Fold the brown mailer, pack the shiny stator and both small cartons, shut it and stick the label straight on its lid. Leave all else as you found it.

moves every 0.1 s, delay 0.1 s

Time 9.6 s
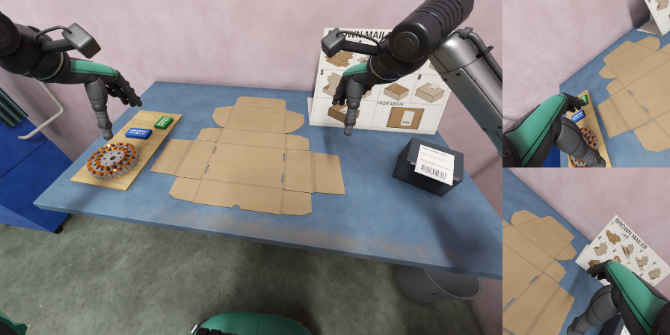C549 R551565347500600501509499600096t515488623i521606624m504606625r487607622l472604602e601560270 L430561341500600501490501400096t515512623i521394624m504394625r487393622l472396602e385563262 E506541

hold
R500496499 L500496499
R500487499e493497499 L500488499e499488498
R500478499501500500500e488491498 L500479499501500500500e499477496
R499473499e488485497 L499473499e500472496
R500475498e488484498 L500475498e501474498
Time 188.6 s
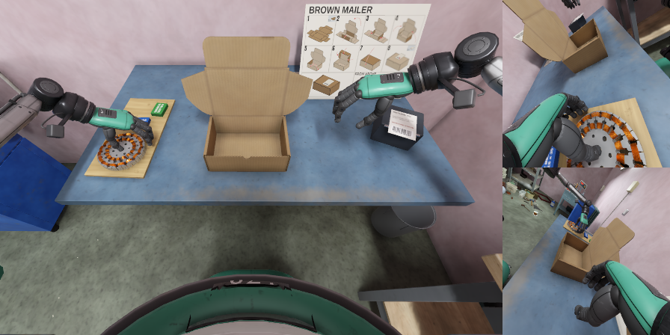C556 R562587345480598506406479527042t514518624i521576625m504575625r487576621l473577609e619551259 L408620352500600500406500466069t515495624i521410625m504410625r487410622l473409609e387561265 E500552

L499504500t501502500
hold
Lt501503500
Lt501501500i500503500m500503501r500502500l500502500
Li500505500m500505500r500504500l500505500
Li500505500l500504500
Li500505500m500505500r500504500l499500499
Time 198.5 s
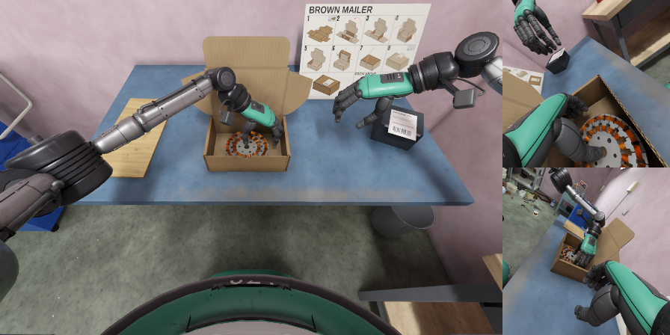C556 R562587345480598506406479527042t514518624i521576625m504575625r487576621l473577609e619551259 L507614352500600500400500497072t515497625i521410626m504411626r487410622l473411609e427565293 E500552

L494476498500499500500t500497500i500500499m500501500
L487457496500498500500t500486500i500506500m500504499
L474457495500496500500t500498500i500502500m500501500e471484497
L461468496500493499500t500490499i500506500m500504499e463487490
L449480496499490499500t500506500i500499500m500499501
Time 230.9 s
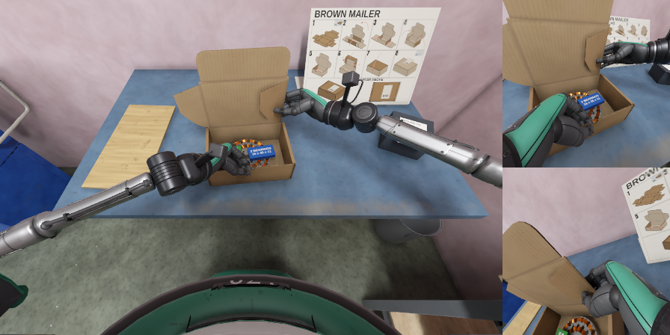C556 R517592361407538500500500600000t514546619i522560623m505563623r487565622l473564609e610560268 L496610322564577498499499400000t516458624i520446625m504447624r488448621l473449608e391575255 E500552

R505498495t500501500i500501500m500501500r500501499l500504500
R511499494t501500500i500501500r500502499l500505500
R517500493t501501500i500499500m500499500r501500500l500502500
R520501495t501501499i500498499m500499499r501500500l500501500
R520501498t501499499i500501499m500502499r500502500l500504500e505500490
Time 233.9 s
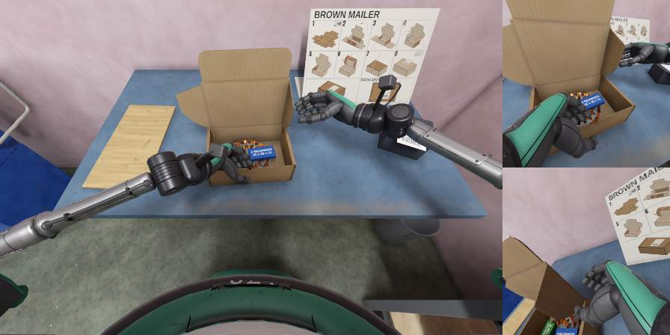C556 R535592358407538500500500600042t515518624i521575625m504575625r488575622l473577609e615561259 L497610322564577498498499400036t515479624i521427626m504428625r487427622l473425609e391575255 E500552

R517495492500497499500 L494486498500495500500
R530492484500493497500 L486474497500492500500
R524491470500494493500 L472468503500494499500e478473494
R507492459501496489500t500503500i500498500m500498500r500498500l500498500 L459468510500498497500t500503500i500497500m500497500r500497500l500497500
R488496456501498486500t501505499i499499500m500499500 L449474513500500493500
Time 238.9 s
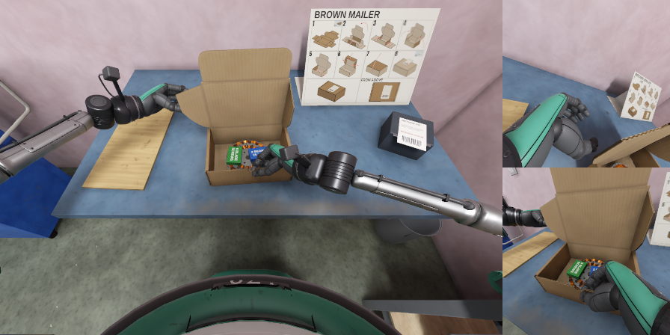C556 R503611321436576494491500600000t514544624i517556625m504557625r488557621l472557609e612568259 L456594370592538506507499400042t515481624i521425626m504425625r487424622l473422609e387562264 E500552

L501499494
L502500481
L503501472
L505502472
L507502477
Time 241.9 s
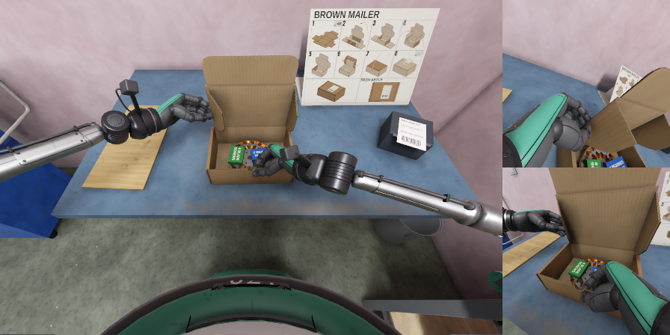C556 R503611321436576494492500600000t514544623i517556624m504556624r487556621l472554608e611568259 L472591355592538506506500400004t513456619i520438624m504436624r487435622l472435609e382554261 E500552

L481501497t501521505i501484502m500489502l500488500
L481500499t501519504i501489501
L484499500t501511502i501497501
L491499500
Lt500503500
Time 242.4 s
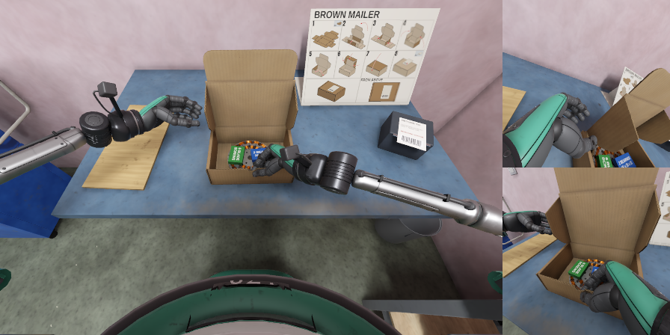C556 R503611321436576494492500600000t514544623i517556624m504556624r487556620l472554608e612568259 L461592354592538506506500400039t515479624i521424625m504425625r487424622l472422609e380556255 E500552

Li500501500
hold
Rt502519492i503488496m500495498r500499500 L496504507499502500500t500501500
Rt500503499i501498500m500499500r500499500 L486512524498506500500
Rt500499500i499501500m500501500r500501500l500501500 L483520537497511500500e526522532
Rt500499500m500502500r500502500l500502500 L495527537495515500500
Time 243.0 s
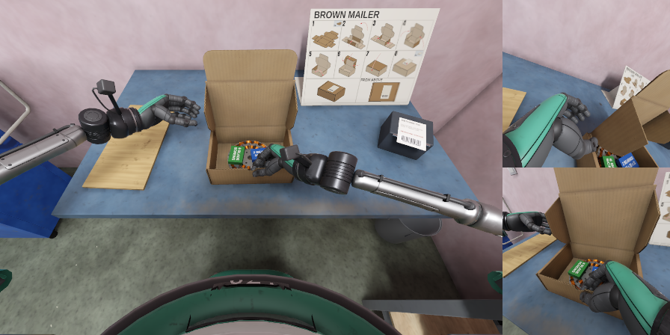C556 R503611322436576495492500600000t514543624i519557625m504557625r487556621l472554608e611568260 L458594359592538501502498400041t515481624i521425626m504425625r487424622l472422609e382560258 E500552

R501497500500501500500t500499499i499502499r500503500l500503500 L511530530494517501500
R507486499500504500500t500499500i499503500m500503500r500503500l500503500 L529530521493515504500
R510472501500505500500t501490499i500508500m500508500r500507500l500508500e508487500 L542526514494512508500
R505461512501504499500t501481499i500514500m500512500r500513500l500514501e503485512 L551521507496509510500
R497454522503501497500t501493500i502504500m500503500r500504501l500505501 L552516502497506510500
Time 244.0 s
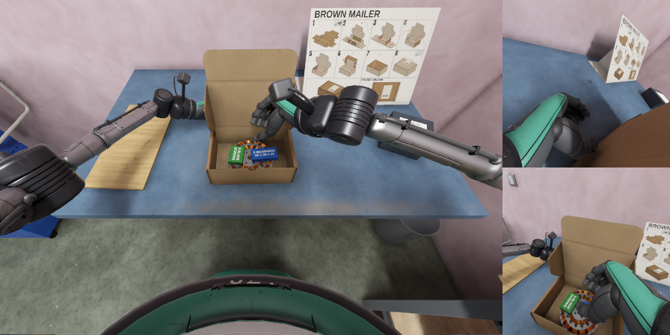C556 R503580332448585510494485599036t515523624i520574625m504573625r488573621l473574609e608560272 L488614371581547465471482406041t515481624i521425626m504425625r487424622l472422609e416567288 E500552

R491460509520498480500t500498500m500499500e478484531 L504501499
R490460512518499481500e477480530
R489462516515500483500e474479529
R488464524508505486500e467478530
R487466533501511490500e458476531
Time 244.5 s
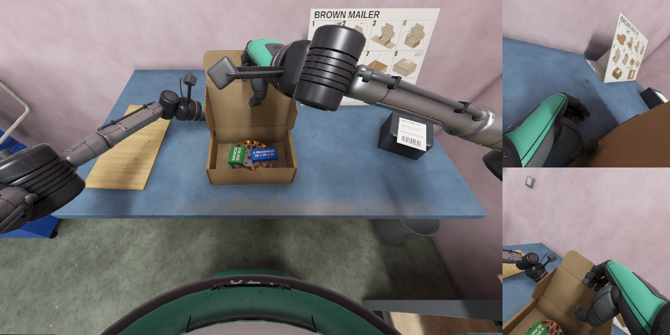C556 R499558340479589540480456588042t515518624i521575625m504575625r488575621l473577609e596550288 L491614370581547466471482406041t515481624i521425626m504425625r487424622l472422609e416567288 E500552

R485467543494516494500e448472530
R485473545490517496500
R491484527494511498500
R497495508
R502499500
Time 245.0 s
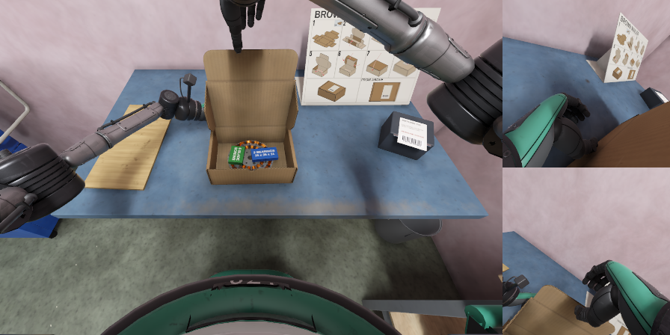C556 R493543358500594534497466594042t515518624i521575625m504575625r488575621l473577609e573538301 L491614370582547466471482406041t515481624i521425626m504425625r487424622l472422609e416567287 E500552

R502500499500500501500
hold
hold
hold
R500502499i500499500l500499500
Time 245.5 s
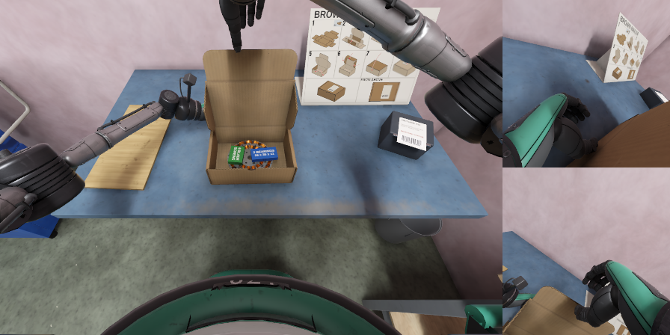C556 R493543358499594534498466594042t515518624i521575625m504575625r488575621l473577609e572538302 L491614370581547466471482406041t515481624i521425626m504425625r487424622l472422609e416567288 E500552

R500515496498500500500t500505500i500495500m500495500r500495500l500495500
R500530494496500500500
R500535497496500500500i500495500m500495500r500495500l500495500
R499531500496500500500t500504500i500495500m500495500r500495500l500495500
R499518501i500495500m500495500r500495500l500495500
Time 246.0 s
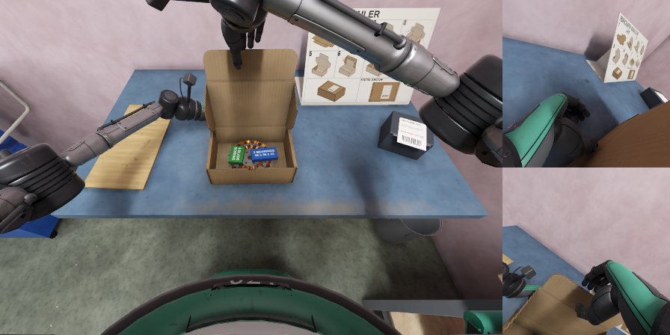C556 R493554357499595530498470595033t515523624i521570625m504570625r488571621l473572609e573543301 L491614370581547466471482406041t515481624i521425626m504425625r487424622l472422609e416567288 E500552

R500506500t500503500i500495500m500495500r500495500l500495500
Rt500504500i500495500m500495500r500495500l500495500
Ri500495500m500495500r500495500l500495500
Rt500504500i500495500m500495500r500495500l500495500
Rt500504500i500494500m500495500r500495500l500495500
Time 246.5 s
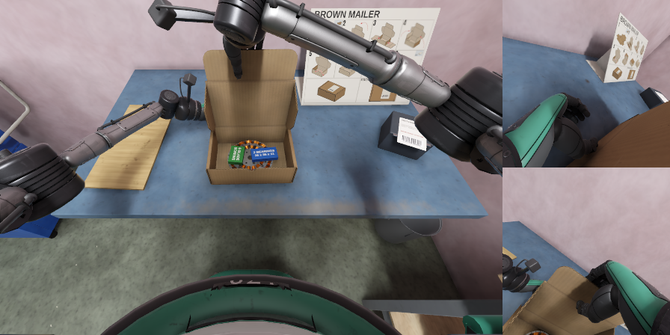C556 R493559357499596528498472596020t515527624i521562626m504563625r488563622l473565609e574545300 L491614370581547466471482406041t515481624i521425626m504425625r487424622l472422609e416567288 E500552

Rt500504500i500494500m500495500r500495500l500495500
Rt500504500i500494500m500495500r500495500l500495500
Rt500504500i500494500m500495500r500495500l500495500
Rt500504500i500495500m500495500r500495500l500495500
Rt500504500m500495500r500495500l500496500
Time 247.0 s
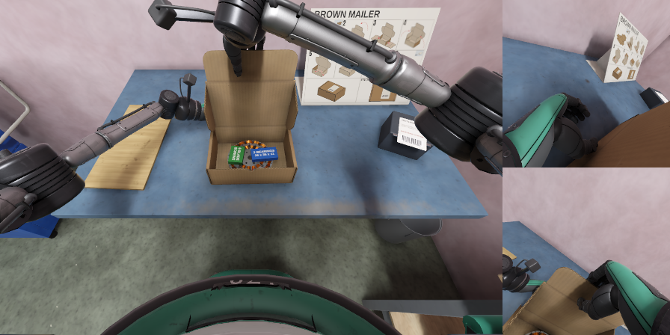C556 R493559357499596528498472596008t515532624i521555626m504556625r488556622l473558609e574545300 L491614370581547466471482406041t515481624i521425626m504425625r487424622l472422609e416567288 E500552

Rt500505500r500497500l500497500
Rt500501500i500497499m500499500r500498500l500498500
Rt501514495i499490496m500497498r500498499l500497500
Rt503528487i498483492m500493495r501496498l501498499
R500500499502500500500t505538479i498479489m501490494r501494497l501497499
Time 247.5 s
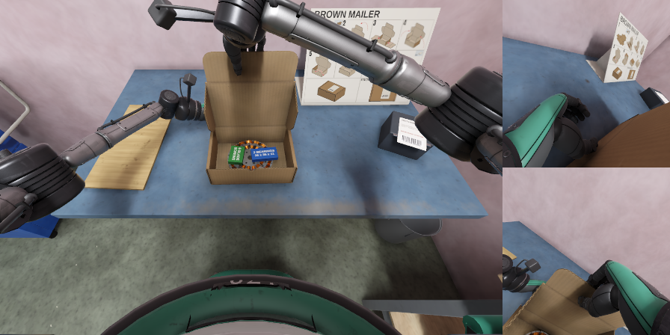C556 R493559357499596528498472596000t515536624i521549625m504551625r487551622l472553610e574545300 L491614370581547466471482406041t515481624i521425626m504425625r487424622l472422609e416567288 E500552

R500500495511500500500t505536480m501491495r501495498e508501497
R500502491522501501500t505536481i497479490e513504495
R500504489528501501500
R500506489530500501500l502496499
R500509492530500501500
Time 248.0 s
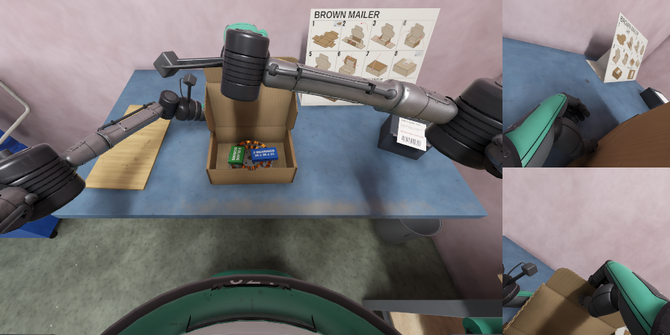C556 R493559355499582557498443582000t515537624i521549625m504550624r488550622l472553610e578547299 L491614370581547466471482406041t515481624i521425626m504425625r487424622l472422609e416567288 E500552

R500511493530500501500e503515494
R500513493530500501500e499513496
R500516493529501501500e495514497
R500517497528501501500e491515498
R499517503527500501500e488514499 Lt501502501
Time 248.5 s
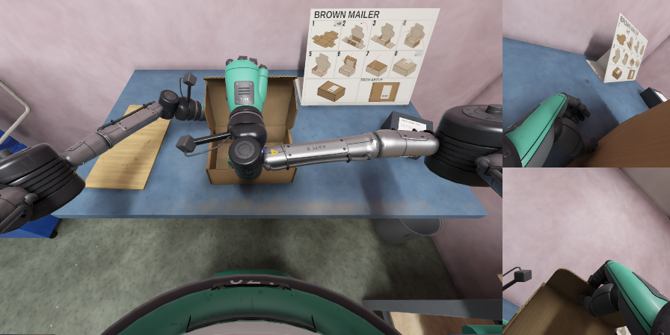C556 R493563352498540592499408540000t515538624i521549625m504550624r488551622l472552610e580554296 L490614370581547466471482406040t515481624i521425626m504425625r487424622l472422609e416567288 E500552

R499518509523500501500e486513499
R499519513518500501500e485512500
R499519516510500501500e487509500
R499517514501500500500 Lt501502500
R499504502492500500500
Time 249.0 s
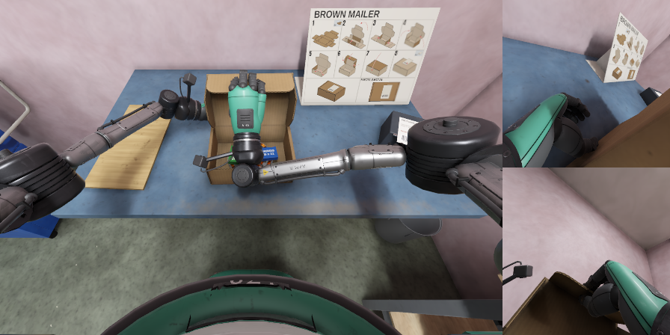C556 R493569357498508600500400508000t515538624i521550625m504550625r488550621l473550609e573560296 L490614370581547466471482406040t515481625i521425626m504425625r487424622l472422609e416567288 E500552

R500491488485500500500
R500484487478501499500 Lt500502499
R500484492475501499500t504527488i498483492m501493497r500497498l499500500e512488501
R499490496483500500500t501510497i500495498m500498499r500499500l499500500
R499496498t500499500i500501500m500501500r500501500l500501500 Lt500503500
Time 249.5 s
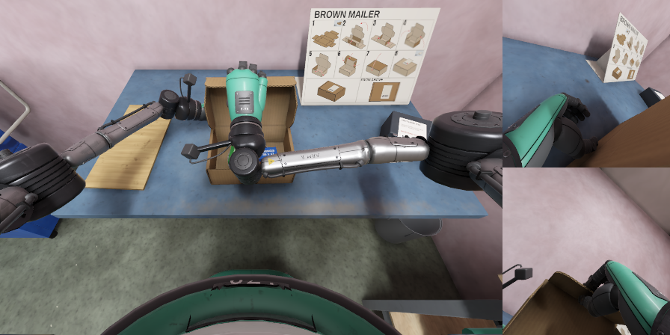C556 R493564353498539592499408539000t515537624i522549625m505550624r487550621l473550609e578557295 L491614370581547465471482406040t515480624i521425626m504425625r487424622l472422609e416567288 E500552

Ri499502501m499502500r500502500
Rt500499499i499502500m500502500r500502500l500502500 Lt499503501
Rt500499499i500502500m500503500r500503500l500503500
Rt500495500i500510501m500507500r500507500l500507500 Lt499503500
Rt500490500i500516499m500512500r500511500l500516500
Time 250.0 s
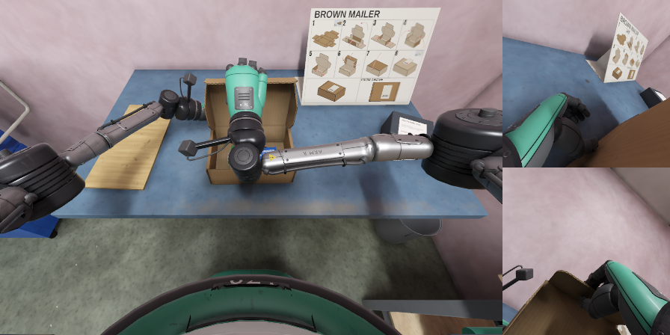C556 R493564352498541591499409541003t515535623i521553626m504554625r487553621l473553609e579556295 L491614370581547466471482406042t515482625i521425626m504425625r487424622l472422609e416567288 E500552

Rt500486501i499515499m500513500r500514500l500520500
Rt500483500i500517499m500514500r500517500l500519500
Rt500485500i500515500m500516500r500518500l500513500
Rt500491500m500513501r500512500l500509500
Rt500497500r500507500l499506500
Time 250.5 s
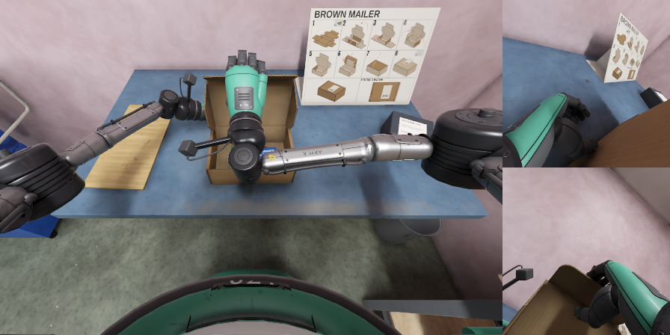C556 R493564353498541591499409541046t515515624i521577625m504575625r487577622l473578609e579556295 L491614370581547466471482406042t515482624i521425626m504425625r487424622l472422609e416567288 E500552

Rl499504500 Lt499502501
Rm500501500
Lt499501501
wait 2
R500497497499500500500
R501486484493500499500 Lt500500499
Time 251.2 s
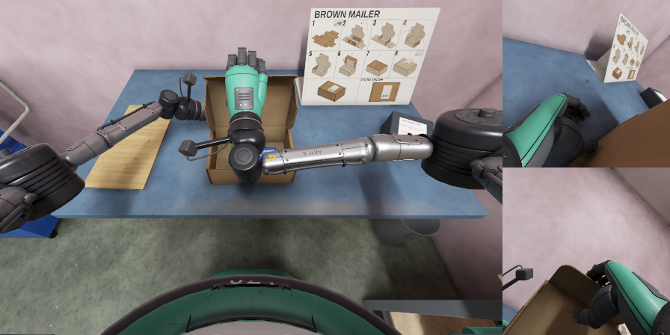C556 R493564353498541591499409541052t515513624i521580625m504580625r487581621l472583609e579556295 L491614370581547466471482406042t515482625i521425626m504425625r487424622l472422609e416567288 E500552

R501473473485499499500
R501469477480499499500e503485504
R500471490477498499500e501483505
R499476504475497498500e499484505
R500480513473496498500e497484505 Lt501501500
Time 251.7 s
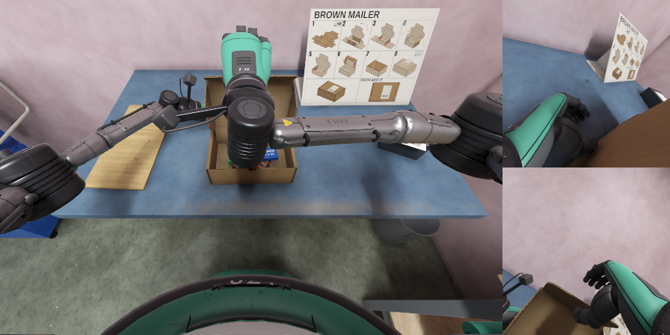C556 R493553343497565576497424565052t515514624i521580625m504580625r487581621l472583609e581551297 L491614370581547466471482406041t515481624i521425626m504425625r487424622l472422609e416567288 E500552

R501487520472496498500
R502494524473496498500
R503504527473496497500
R505510531473497497500
R505513533473497497500
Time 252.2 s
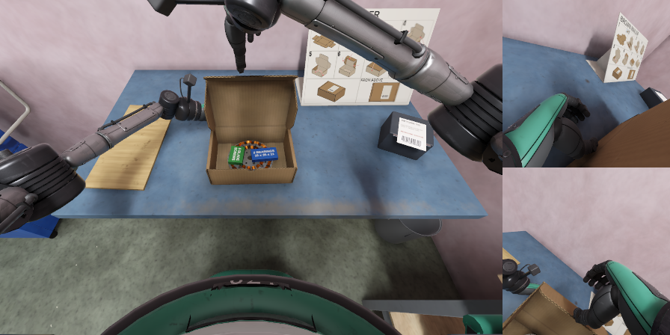C556 R494550354497596529488471595052t515514624i521580625m504580625r487581621l472583609e577544299 L491615370581547466471482406041t515481624i521425626m504425625r487424622l472422609e416567288 E500552

R505513531475497497500 Lt500501501
R503508519484498498500
R502503506
R501501500 Lt500499500
hold
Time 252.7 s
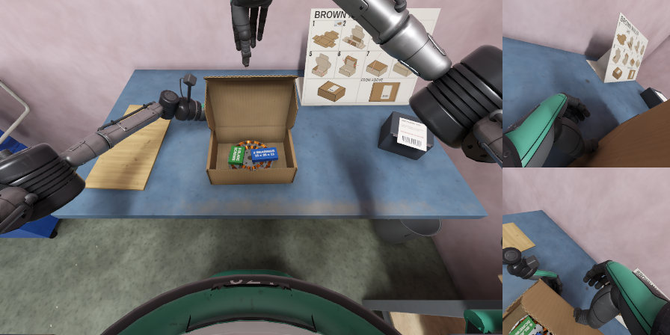C556 R496554363500600499483501599052t515514624i521580625m504580625r487581621l472583609e569541302 L491615370581547466471482406042t515482625i521425626m504425625r487424622l472422609e416567288 E500552

hold
hold
hold
hold
R501500500
hold
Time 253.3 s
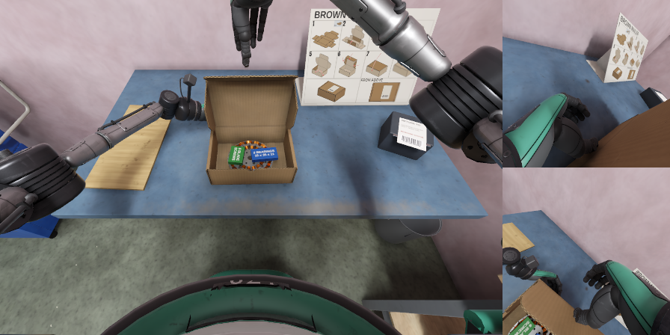C556 R495555363500600500484500599052t515514624i521580625m504580625r487581621l472583609e569541302 L491615370581547466471482406041t515481625i521425626m504425625r487424622l472422609e416567288 E500552

R500500500
hold
R500502497497500499500
R500506493493500499500
R500509491490500498500
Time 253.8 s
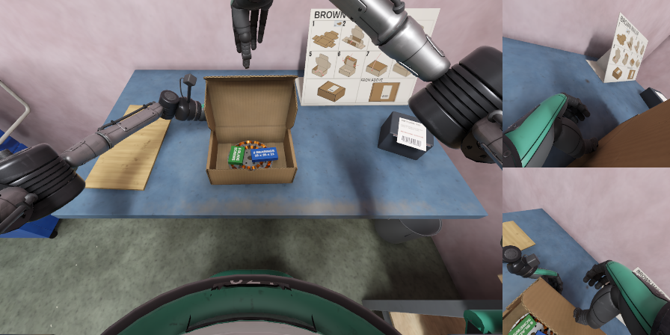C556 R496555363500600498484502599052t515514624i521580625m504580625r487581621l472583609e569541302 L491615370581547466471482406041t515481625i521425626m504425625r487424622l472422609e416567288 E500552

R500511491489500498500
R500511486492500499500
R501513477498500500500e512508497
R501515470503500500500
R502516468505500500500
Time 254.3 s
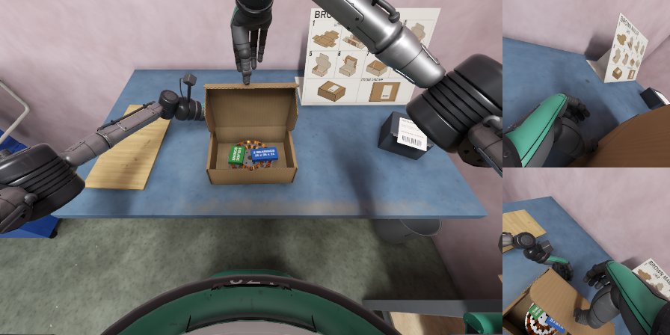C556 R496561355502599485484516597052t515514624i521580625m504580625r487581621l472583609e569543302 L491614370582547466471482406041t515481625i521425626m504425625r487424622l472422609e416567288 E500552

R501517470506500501500
R501520474508500502500t500499501
R500522477510500502500t501498501
R501524479511500502500
R501525483512500502500
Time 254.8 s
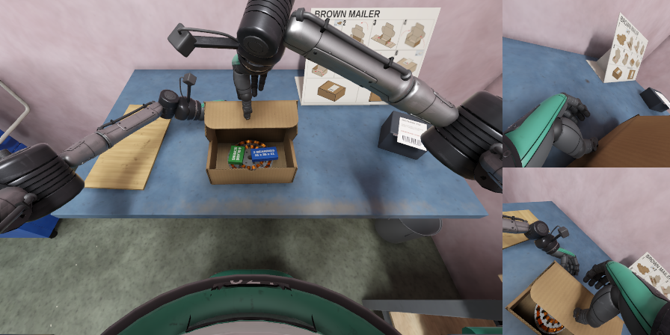C556 R496571341500600499484501599052t515514625i521580625m504580625r487581621l472583609e579552297 L491614370581547466471482406041t515481625i521425626m504425625r487424622l472422609e416567288 E500552

R501526486513500502500
R500525490513500502500
R500523494512500502500
R500520497511500502500t500502500e509508491
R500518497510500501500
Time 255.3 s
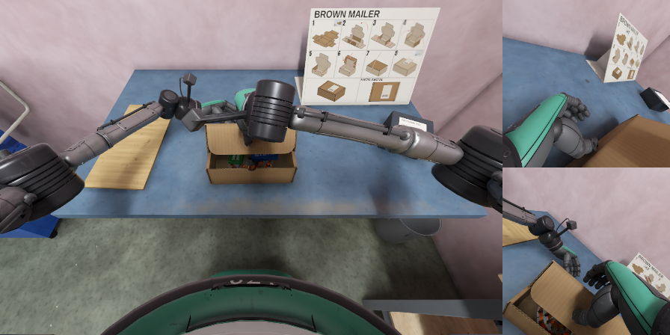C556 R496585334496597524485476596055t515510625i521580625m504580625r487581621l472583609e586560291 L491614370581547466471482406041t515481625i521425626m504425625r487424622l472422609e416567288 E500552

R501516496509500501500t500504499
R501516496508500501500t501505499
R501515496508500501500t500506499
R501515496507500501500
R501514497507500501500t501505500
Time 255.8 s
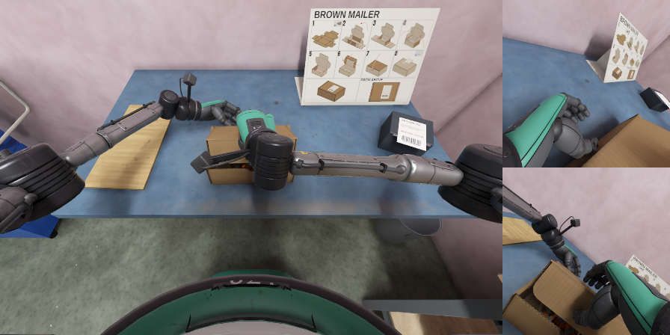C556 R497592331493592538485461591054t515512624i521580625m504580625r487581621l472583609e589565286 L491614370581547466471482406041t515481625i521425626m504425625r487424622l472422609e416567288 E500552

R500514499506500501500t501505500
R500513499505500501500
R500512499504500500500t501505501
R500509500
R500506501
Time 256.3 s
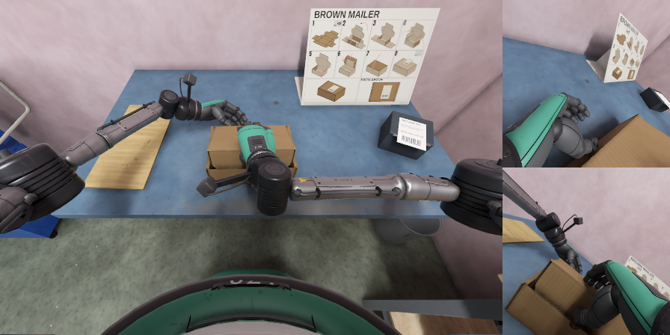C556 R496599329492589546485454587053t515513624i521581625m504580625r487581621l472583609e590568283 L491614370581547466471482406041t515481625i521425626m504425625r487424622l472422609e416567288 E500552

Rt500505500
hold
hold
R503500502494501499500t500502500i501503501m500503500r500503500l500503500e501494503
R506498499488501498500m500504500
R506498494489500497500t500498500i501506500m500506500r500506500l501503500
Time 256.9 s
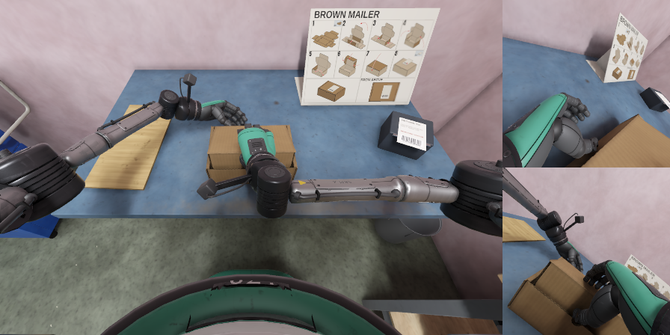C556 R497599329492590543486457589055t515512625i521582625m504582625r487581621l472583609e590568283 L491614370581547466471482406041t515481625i521425626m504425625r487424622l472422609e416567288 E500552

R503499489493500498500i500503500m500503500r500503500l500502500
R501503489496500499500t500491499i499506499m500506499r500506500l501503500
R500507491497500499500t500494500i499501500m500501500r500503500l500504500
R500510492t500491500i499505500m500505500r500507500l500506498
R500511493m500503500l499505498
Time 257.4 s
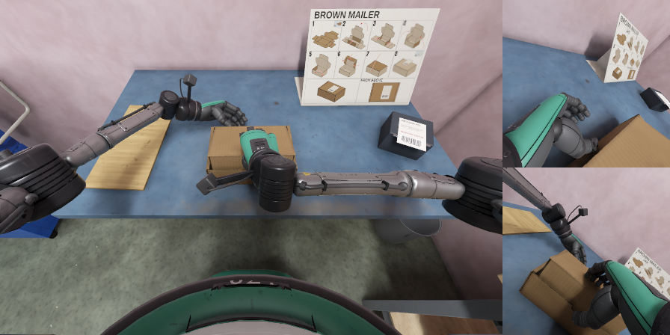C556 R498600324495595531485468594071t515507624i521593625m504593625r487589622l473590609e591568283 L491615370581547466471482406041t515481625i521425626m504425625r487424622l472422609e416567288 E500552

R501512495
R501512497
R500511499i500498500m501498500
R500509499i500497500m501497500e500500500
R500508499i500497500m501496500
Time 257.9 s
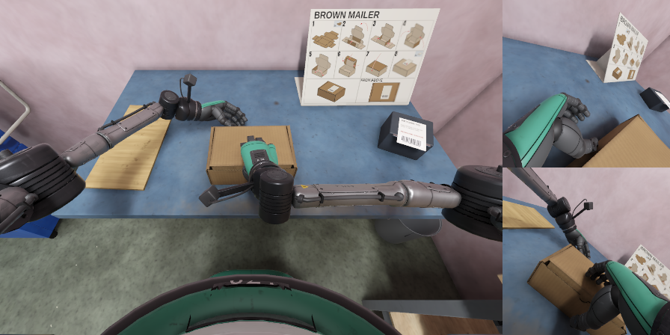C556 R499606321495595531485469594081t515501625i521596625m504597625r487593622l473592608e591570281 L491615370581547466471482406041t515481625i521425626m504425625r487424622l472422609e416567288 E500552

R500507500i500497500m500495500
R500508499
R500507499m500495501
Rm500495501
Rm500493501
